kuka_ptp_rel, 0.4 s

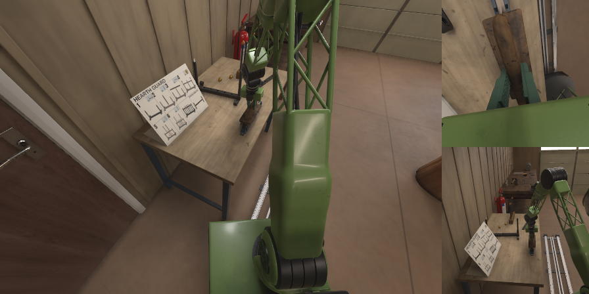R joints 0 37 114 -17 26 45, 794 -35 855, 7 -13 -99, -51 -86 7, 21. Torso joints 573. Base. Camera 15 191 1488, 62 -4 -78, -6 -100 0

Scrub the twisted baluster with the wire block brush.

PTP_REL {A1 2.87, A2 3.48, A3 -9.41, A4 3.09, A5 5.31, A6 -6.29}
GRIP(0.0)
SET_base({forward -0.3, left 0.1, turn_left 0.04})
